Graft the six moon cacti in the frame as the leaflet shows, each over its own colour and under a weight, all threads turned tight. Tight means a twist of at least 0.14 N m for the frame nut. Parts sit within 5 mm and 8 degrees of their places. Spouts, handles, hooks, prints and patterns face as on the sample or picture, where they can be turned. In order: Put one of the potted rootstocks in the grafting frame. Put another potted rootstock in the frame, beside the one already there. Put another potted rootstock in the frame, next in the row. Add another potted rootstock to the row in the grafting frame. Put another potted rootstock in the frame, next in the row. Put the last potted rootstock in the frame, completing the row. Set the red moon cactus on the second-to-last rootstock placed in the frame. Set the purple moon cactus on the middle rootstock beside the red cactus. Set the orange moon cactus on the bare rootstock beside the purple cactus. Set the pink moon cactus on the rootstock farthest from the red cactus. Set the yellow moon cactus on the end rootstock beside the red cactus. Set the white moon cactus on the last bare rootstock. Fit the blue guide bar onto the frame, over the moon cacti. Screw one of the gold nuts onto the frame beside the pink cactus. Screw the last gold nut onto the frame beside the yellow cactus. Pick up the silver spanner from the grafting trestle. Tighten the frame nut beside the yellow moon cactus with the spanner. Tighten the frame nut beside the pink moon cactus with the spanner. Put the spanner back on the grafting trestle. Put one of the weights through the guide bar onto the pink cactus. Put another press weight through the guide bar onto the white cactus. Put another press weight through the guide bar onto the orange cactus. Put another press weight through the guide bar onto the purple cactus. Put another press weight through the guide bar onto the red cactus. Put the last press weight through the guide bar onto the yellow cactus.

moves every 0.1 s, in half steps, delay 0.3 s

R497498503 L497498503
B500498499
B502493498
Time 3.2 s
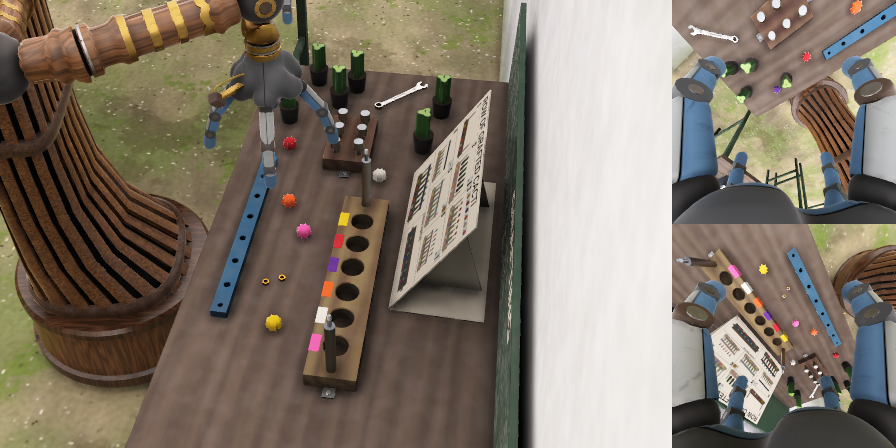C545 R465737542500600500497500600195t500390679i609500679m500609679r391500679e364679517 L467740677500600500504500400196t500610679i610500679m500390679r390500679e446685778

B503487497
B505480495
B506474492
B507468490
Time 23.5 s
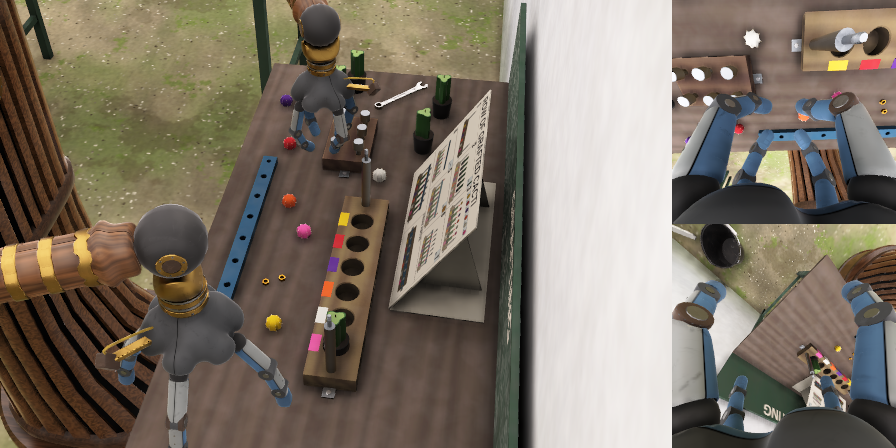C545 R449737411500600500517500598195t500390679i609500679m500609679r391500679e345679407 L487791614500600499555499416053t500537679i537500679m500464679r463500679e444727710

L496500612
L493500612
L493502612
L494500610e426486546
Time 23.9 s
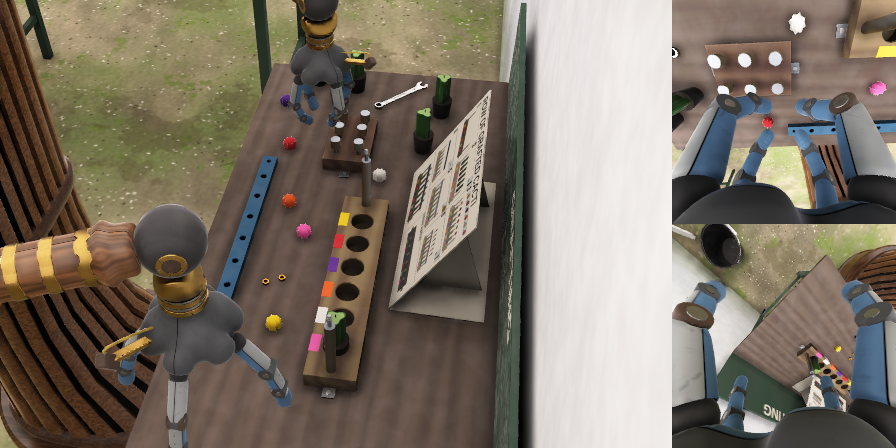C545 R449737411500600500517500598195t500390679i609500679m500609679r391500679e345679407 L486791636500600500554500416053t500537679i537500679m500464679r463500679e432725722

L494500610500502500500e427488539
L494502610e430484536
L493502612e436482530
L493500612e437484526
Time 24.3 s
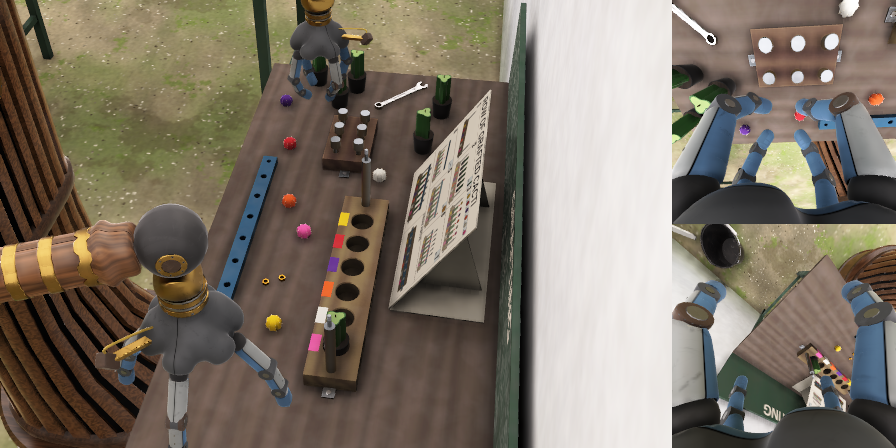C545 R449737411500600500517500598195t500390679i609500679m500609679r391500679e345679407 L485792663500600500553500415053t500537679i537500679m500464679r463500679e410720736

L494500610e441486521
L493500609e448486517
L493500609501502499500e452482515
L494502610e458484512
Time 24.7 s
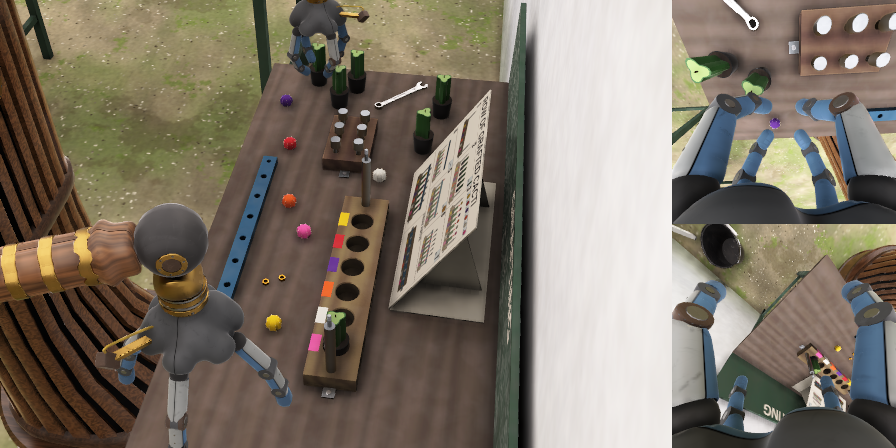C545 R449736411500600500517500598195t500390679i609500679m500609679r391500679e345679407 L484792684500600499553500415053t500537679i537500679m500464679r463500679e398717741

L496506603e465490508
L495510578e480496503
L496510551e490500502
L496506524
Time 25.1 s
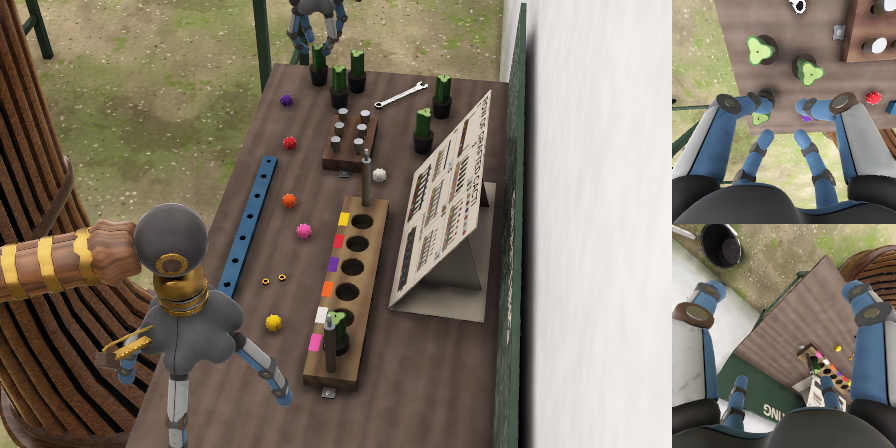C545 R449737411500600500517500598195t500390679i609500679m500609679r391500679e346679407 L483793709500600500552500415053t500536679i537500679m500464679r463500679e386714745

hold
hold
hold
hold
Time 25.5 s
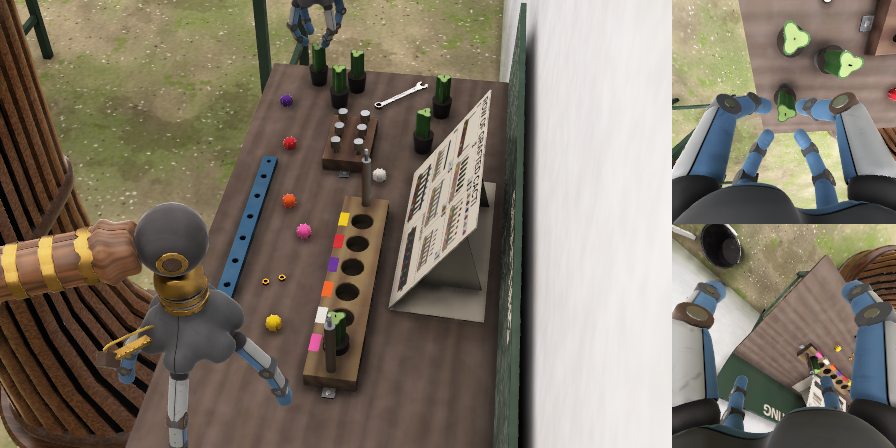C545 R449736411500600500517500598195t500390679i609500679m500609679r391500679e346679407 L482795718500600500552499415054t500536679i537500679m500464679r463500679e382714746

L499500501
L499514501
L499538499
L497556497
L496558499
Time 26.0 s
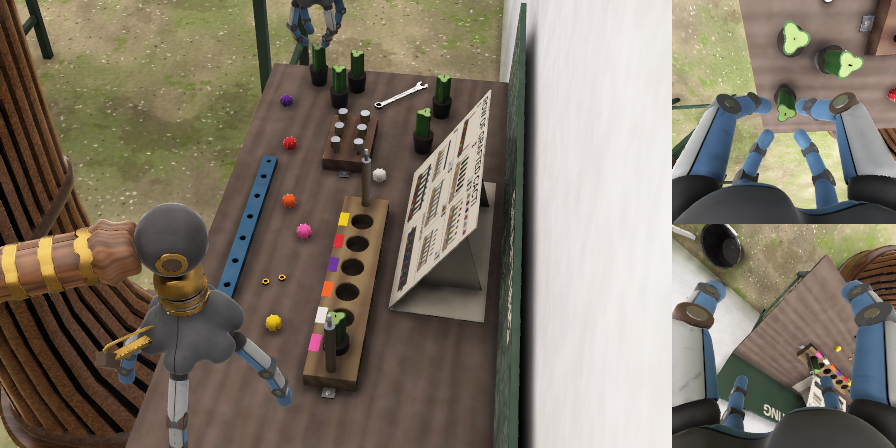C545 R449736411500600500517500598195t500390679i609500679m500609679r391500679e346679407 L482795718500600500552500415054t500536679i537500679m500464679r463500679e382714746

L497542500
L497518500
L499502499
hold
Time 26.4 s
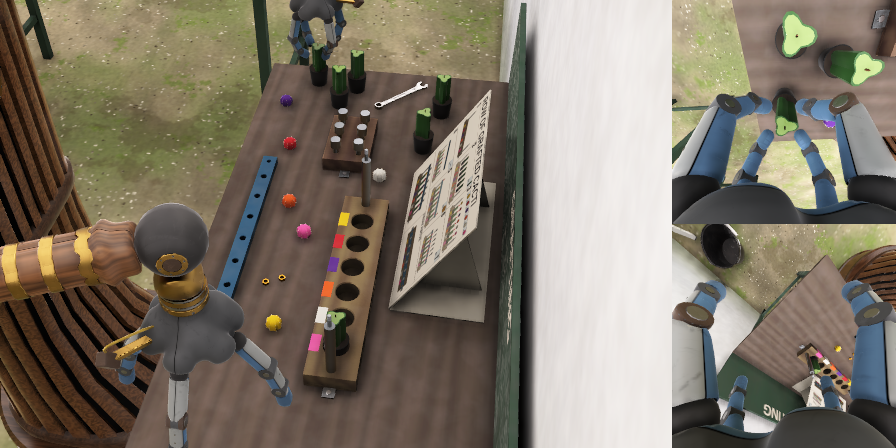C545 R449737411500600500517500598195t500390679i609500679m500609679r391500679e346679407 L482807718500600500552500415054t500536679i537500679m500464679r463500679e382720744

Lt500495500i494500500m500505500r506500500
hold
Lt500495500i494500500m500505500r506500500
Lt500495500i494500500m500505500r506500500
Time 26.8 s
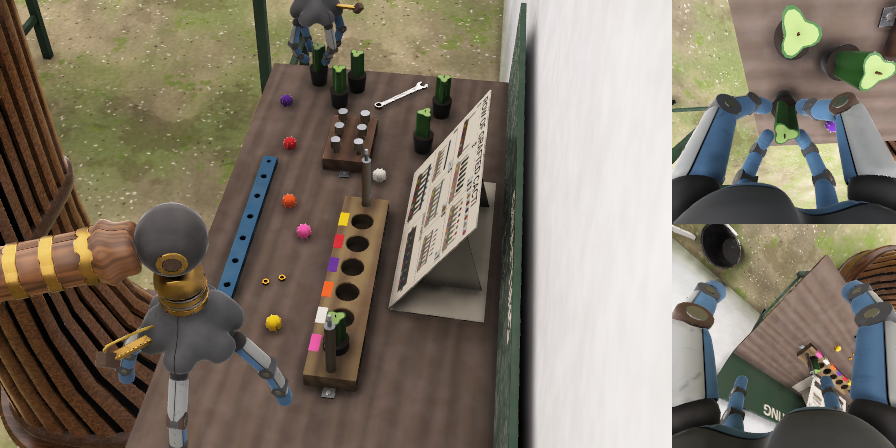C545 R449736411500600500517500598195t500390679i609500679m500609679r391500679e346679407 L482808718500600500552500415054t500536679i537500679m500464679r463500679e382720744

Lt500495500i494500500m500505500r506500500
Lt500495500i494500499m500505500r506500499
Lt500495500i493500499m500506500r506500499
Lt500495500i494500500m500506500r506500500
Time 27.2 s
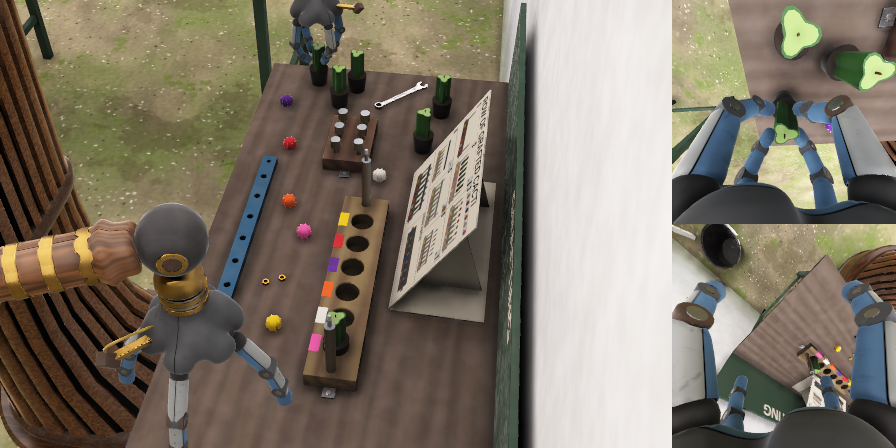C545 R449737411500600500517500598195t500390679i609500679m500609679r391500679e346679407 L482808718500600500552500415042t500530679i530500679m500469679r470500679e382720744

Lt500495500i499500500m500506500r501500500
Lt500499500i497500499m500503499r502500499
Lt500496498i492500496m500507496r507500496
Lt500495497i489500495m500509495r509500496
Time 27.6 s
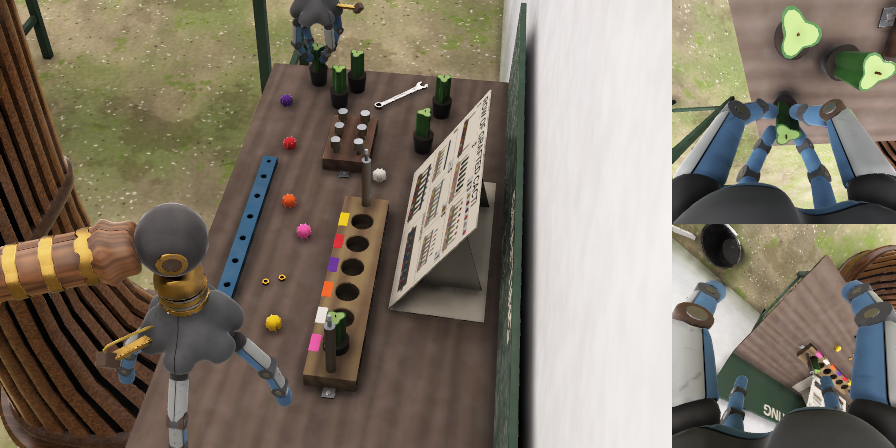C545 R449736411500600500517500598195t500390679i609500679m500609679r391500679e346679407 L482808718500600500552500415030t500524679i525500680m500475680r476500680e382720744

Lt500495497i490500495r509500496
Lm500508496
hold
Li492500496r508500496
hold
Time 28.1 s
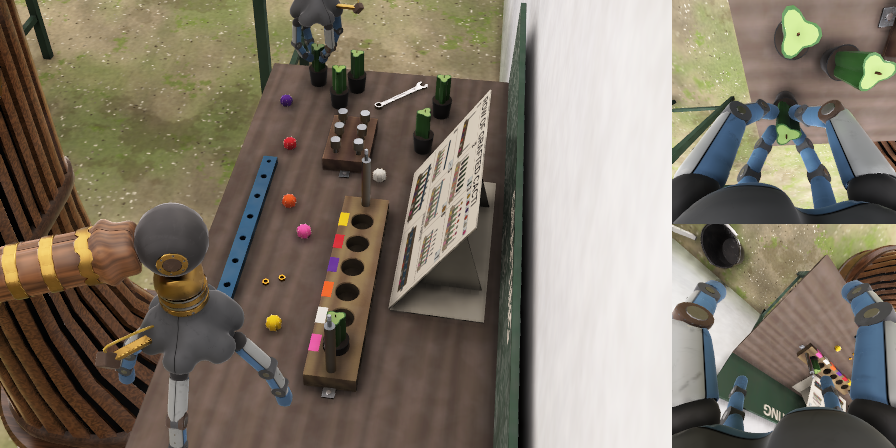C545 R449736411500600500517500598195t500390679i609500679m500609679r391500679e346679407 L482808718500600500552500415028t500523679i524500679m500476679r476500679e382720744

hold
hold
L499498499
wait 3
L498480496
L498458487e506486503
L501434470e513478504
